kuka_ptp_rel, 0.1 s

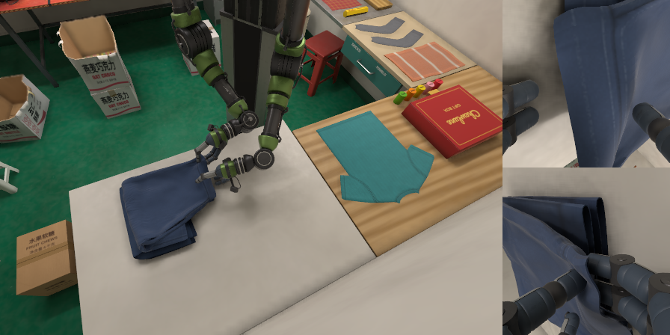R joints -72 11 53 -82 -100 -57, 390 58 75, 67 -32 -67, -55 41 -73, 0, tips 0 -8 142, 12 7 144, -12 7 144. L joints 15 -13 78 94 -62 79, 437 124 48, 34 -59 -73, 64 -42 64, 73, tips 0 46 146, 12 -44 147, -12 -45 147. Torso joints 758. Base. Camera 733 429 865, -46 -20 -87, -48 87 5

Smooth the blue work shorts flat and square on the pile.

L: PTP_REL {A1 -0.07, A2 0.02, A3 0.00, A4 0.02, A5 0.07, A6 0.01}
L: GRIP(75.8)
